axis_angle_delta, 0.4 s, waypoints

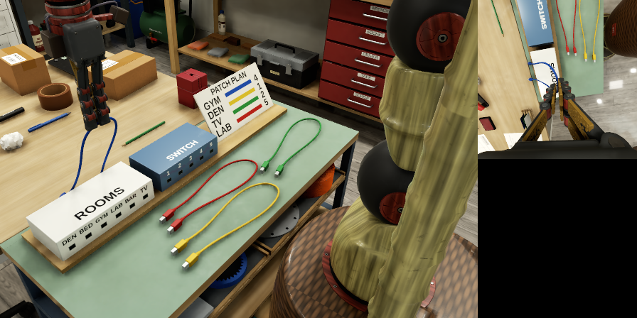R 544 144 283, 1 0 -100, -99 14 -2, 4. Base. Camera -49 496 670, 48 -64 -60, -79 -61 0

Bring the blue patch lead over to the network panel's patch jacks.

position: -10.8 0.3 -12.7; rotation: 0.09 1.00 0.03 0.5; gripper: 0.0
base: 0.0 0.0 0.0
